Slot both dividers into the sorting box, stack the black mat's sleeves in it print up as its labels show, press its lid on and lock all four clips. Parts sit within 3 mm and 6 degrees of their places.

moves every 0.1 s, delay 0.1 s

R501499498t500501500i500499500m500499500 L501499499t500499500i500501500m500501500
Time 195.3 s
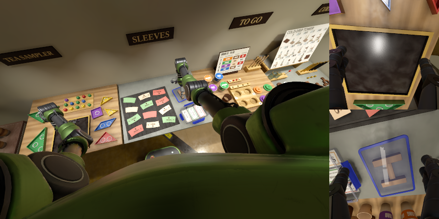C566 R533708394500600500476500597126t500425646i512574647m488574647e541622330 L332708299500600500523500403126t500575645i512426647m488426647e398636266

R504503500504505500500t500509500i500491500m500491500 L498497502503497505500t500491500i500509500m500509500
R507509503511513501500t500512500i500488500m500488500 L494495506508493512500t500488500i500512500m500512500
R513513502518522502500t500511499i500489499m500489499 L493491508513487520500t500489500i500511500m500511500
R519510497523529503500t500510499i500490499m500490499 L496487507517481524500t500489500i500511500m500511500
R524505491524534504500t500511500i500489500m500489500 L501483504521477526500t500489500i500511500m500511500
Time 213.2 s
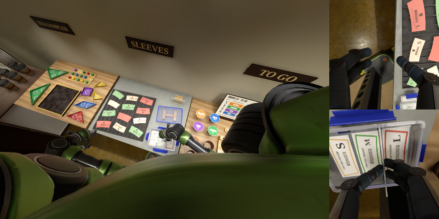C566 R503719287505600495598494483000t500492645i512507646m488507646e583646234 L381685279485599505540501592045t500532645i512469646m488470647e459654228

hold
hold
hold
R500508499
R500516499
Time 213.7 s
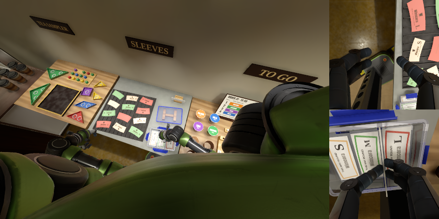C566 R503721287505600499598495483000t500492645i512507646m488507646e585646235 L381685279485599505540501592045t500532645i512469646m488470647e459654228

R500519499
R500516500
R500511500t500508496i500491496m500491496
R500507500t500506497i500493497m500493497
Rt500502499i500498499m500498499
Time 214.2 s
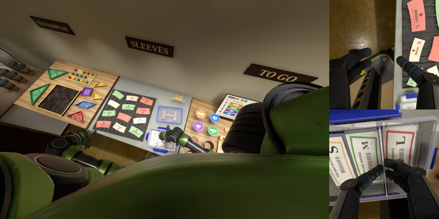C566 R503728287505600499598495483000t500492645i512507646m488507646e584646236 L381685279485599505540501592045t500532645i512469646m488470647e459654228

Rt500499500i500501500m500501500
Rt500498500i500503500m500503500
Rt500497500i500504500m500504500
R500500499500500499500t500496500i500504500m500504500
Ri500505500m500505500
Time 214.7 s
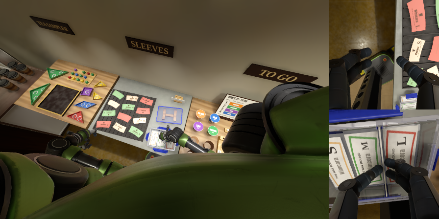C566 R503729287505600499598494483006t500488645i512510646m488510646e583646236 L381685279485599505540501592045t500532645i512469646m488470647e459654228

hold
Rt500499500
Rt500499500
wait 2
R500493500
R500486500
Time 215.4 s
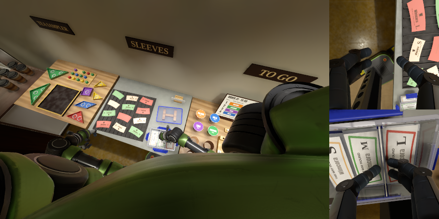C566 R503729287506600498598494483012t500485645i512514646m488514646e583647237 L381685279485599505540501592045t500532645i512469646m488470647e459654228

R501477500
R502474502501499500500t500498500i500502500m500502500
R506477513508489497500
R512483526517477493500i500501500m500501500
R518487538525465488500
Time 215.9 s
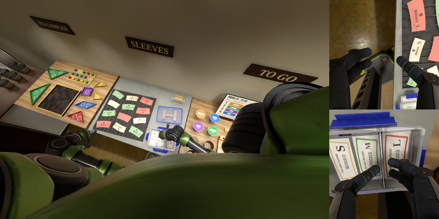C566 R504720290508600504599493490015t500484645i512515646m488515646e585646235 L381685279485599505540501592045t500532645i512469646m488470647e459654228

R521488544528457485500
R521489545529453483500
R519490543527451481500
R516492539525450480500
R514494536523450479500
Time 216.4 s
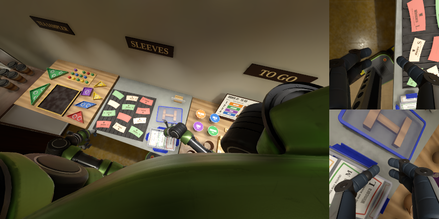C566 R513714310510585551581463545015t500483645i512516646m488515646e582645230 L381685279485599505540501592045t500532645i512469646m488470647e459654228

R511497533521450478500
R508499532519451478500
R504501532518451478500
R502502534516451477500
R501502535515451477500
